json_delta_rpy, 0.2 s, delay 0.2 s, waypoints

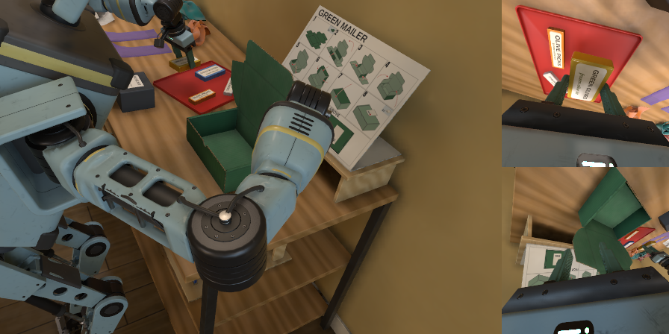R 520 -258 227, 33 52 -78, -77 63 10, 50. L 519 351 121, 32 10 -94, -30 95 1, 57. Base. Camera 37 -819 747, 44 62 -65, 87 -48 12

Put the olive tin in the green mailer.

{"right": {"position": {"x": 17.5, "y": 10.4, "z": 25.4}, "rotation": {"roll": 3.4, "pitch": -4.2, "yaw": 15.0}}, "left": {"position": {"x": -2.0, "y": -95.3, "z": 7.3}, "rotation": {"roll": 0.2, "pitch": 0.1, "yaw": 0.7}, "grip": 0.43}, "base": {"forward": 0.2, "left": 0.2, "turn_left": 0.0}}
